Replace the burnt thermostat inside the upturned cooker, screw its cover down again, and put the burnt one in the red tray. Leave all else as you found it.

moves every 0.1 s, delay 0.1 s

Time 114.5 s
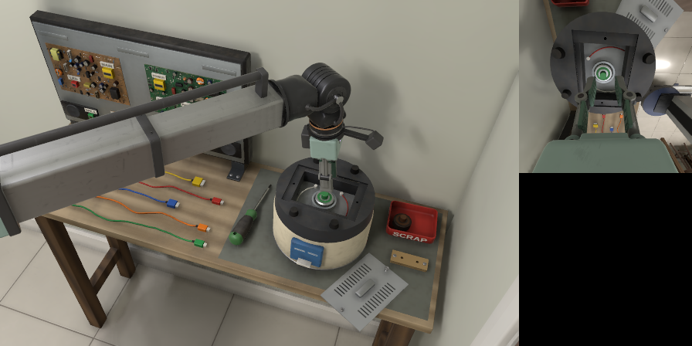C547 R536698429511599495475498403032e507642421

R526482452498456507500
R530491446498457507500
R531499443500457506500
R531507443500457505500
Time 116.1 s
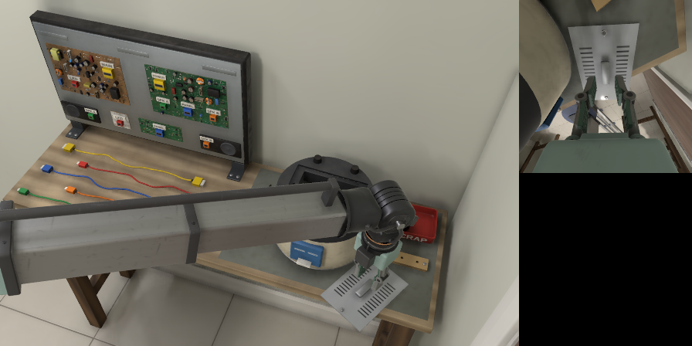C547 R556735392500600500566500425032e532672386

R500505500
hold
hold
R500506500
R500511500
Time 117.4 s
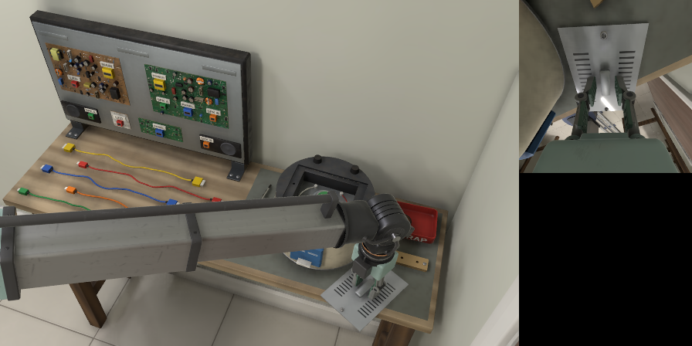C547 R556742392500600500566500425032e532680386

hold
hold
R500498500
R500489500
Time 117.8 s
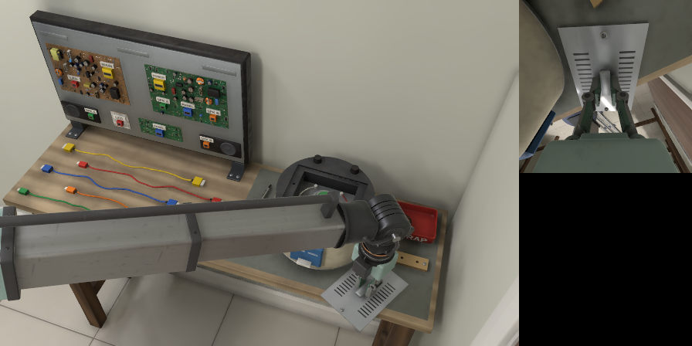C547 R556742392500600500566500425015e532680386

R500476500500502500500
R500460500500508500500
R500448500500514500500
R500438500500519500500
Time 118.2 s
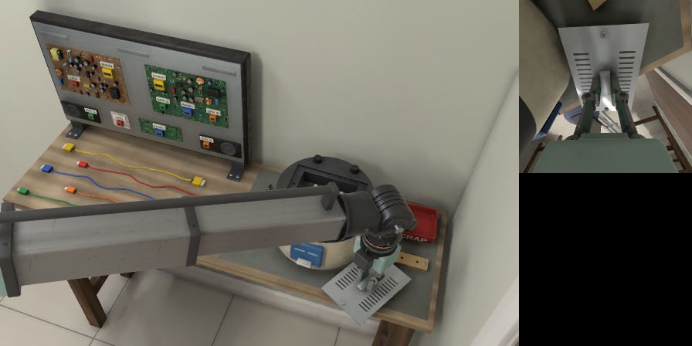C547 R556734392500600500562500422015e532674386

R499432500500522500500
R499429500500524500500
R499428502500525500500
R496433509500526500500
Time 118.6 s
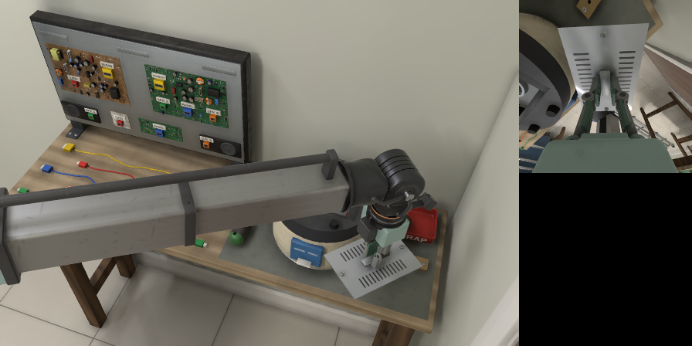C547 R556711392500600500541500409015e532655385

R490440518500527500500
R481460535500527500500
R473480549500526500500
R468496559500525500500
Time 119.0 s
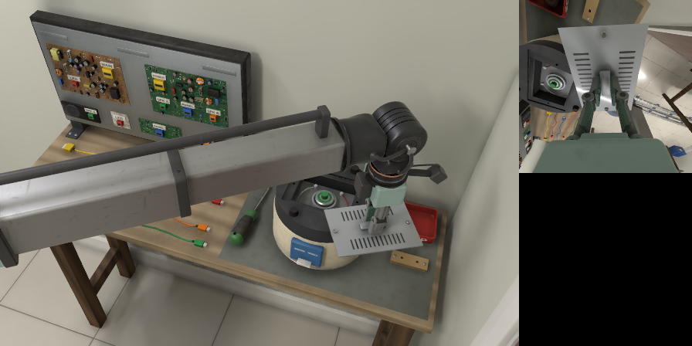C547 R552693399500600500511500401015e529636390

R467502562500525500500
R466504563501525500500
R468507560501525500500
R474515549501522500500
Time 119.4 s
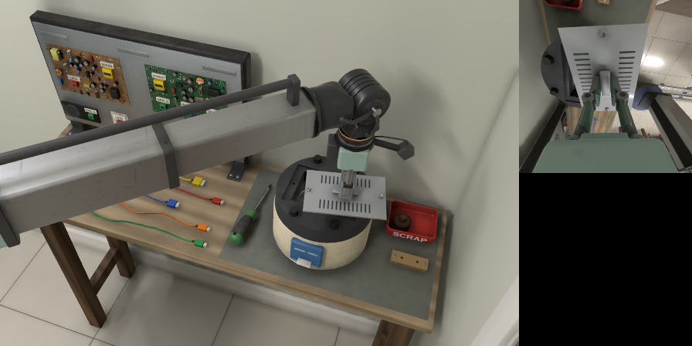C547 R541694420500600500482500402015e519636408

R482523534500518501500
R490528518500512501500
R496528508
R499519502
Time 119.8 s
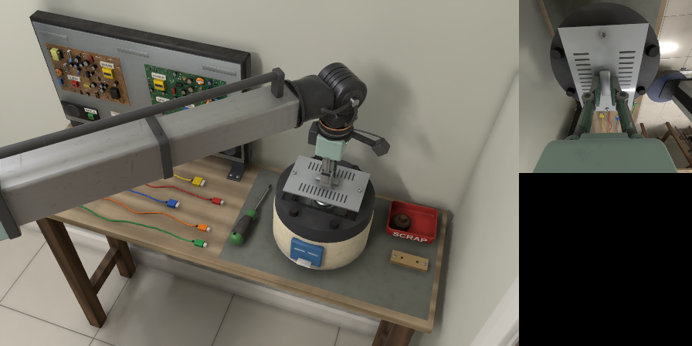C547 R535701432500600500462500407015e513642420

R500510500
hold
hold
R500500499
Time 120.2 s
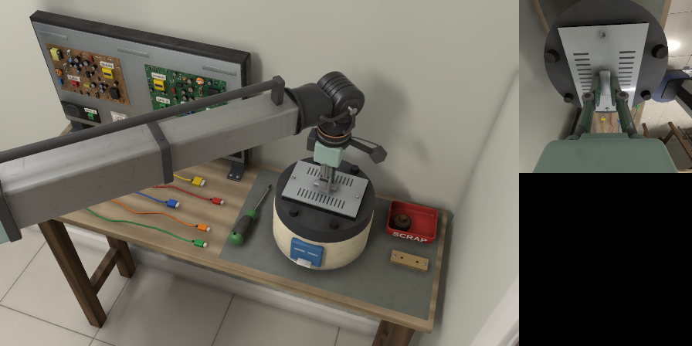C547 R535705432500600500462500408015e513646421

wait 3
R500500500
R501501499
R501503499
R501504499
R500504500
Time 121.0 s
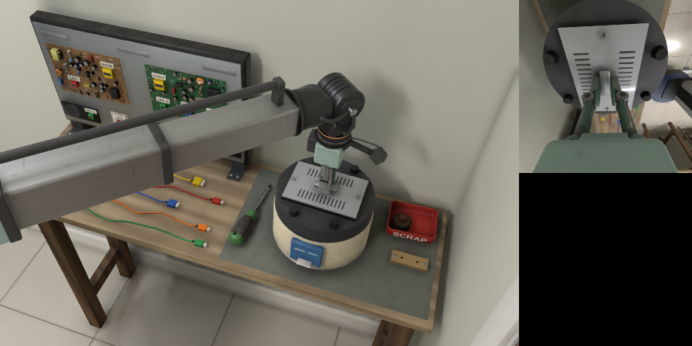C547 R535705432500600500462500408015e513647420

R499503500
hold
hold
hold
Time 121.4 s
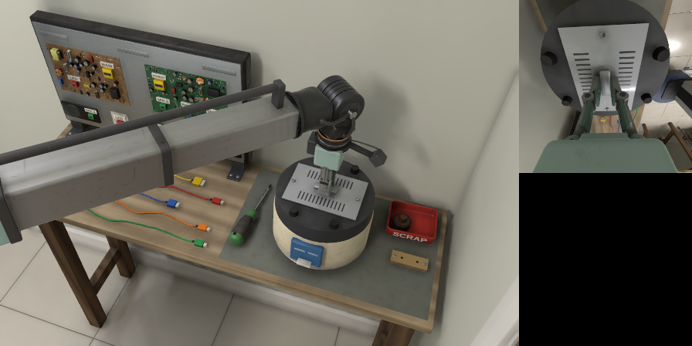C547 R535707432500600500462500408015e513648420

R500500501
R500501501
R500502501
R500502500
R500502500
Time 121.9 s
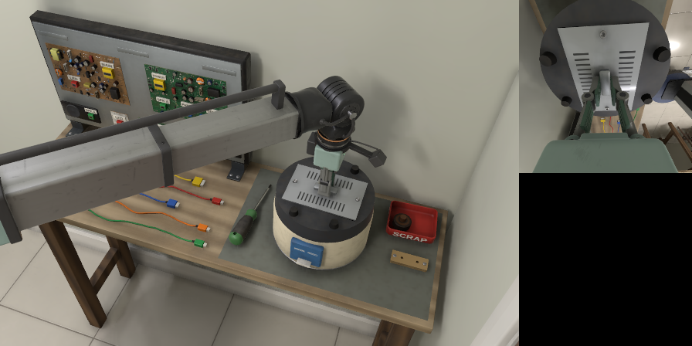C547 R535707432500600500462500408015e513648420

R499503501
R499504501500500500500
R499505501
hold
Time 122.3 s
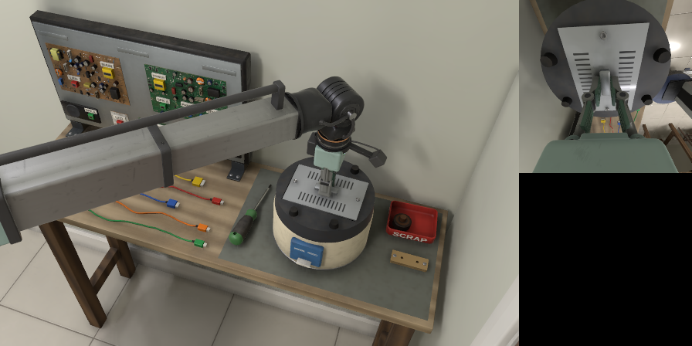C547 R536707432500600500462500408015e513648420

hold
hold
hold
hold
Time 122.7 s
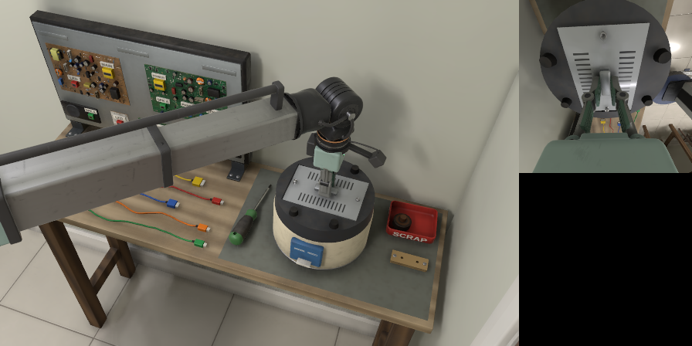C547 R536708432501600500462500408015e513649420

hold
hold
hold
hold
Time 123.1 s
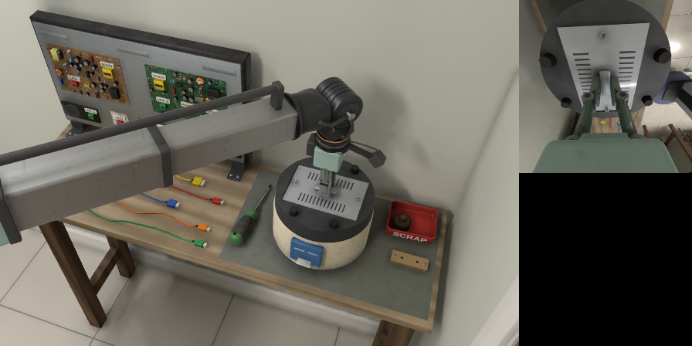C547 R536708432501600500462500408015e513649420

R499503501
R500502500
R500500500
R500498500
R500496500
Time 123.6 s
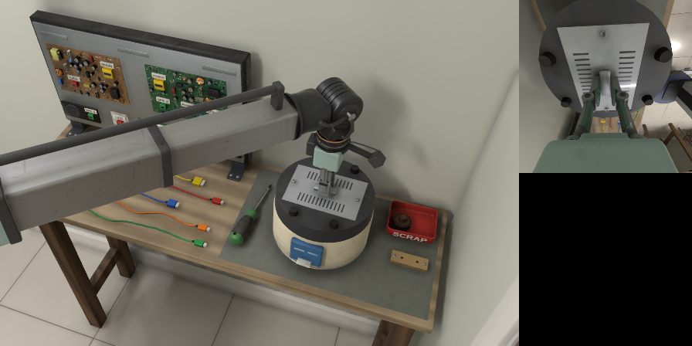C547 R535708432500600500462500408015e513649420

R500495500
R500494500
R500494500
R500493500
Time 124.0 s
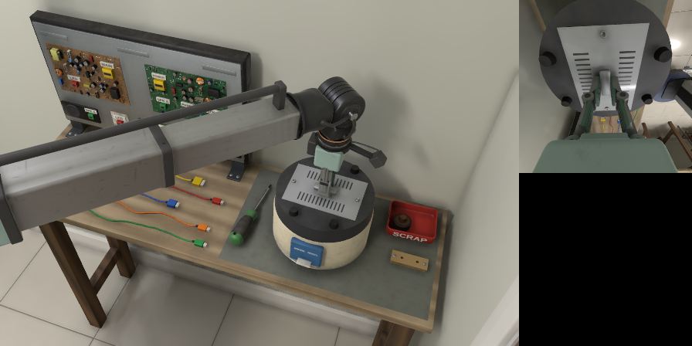C547 R535707432499600500462500408015e514648420

hold
R499494500
R500494499
R501497500
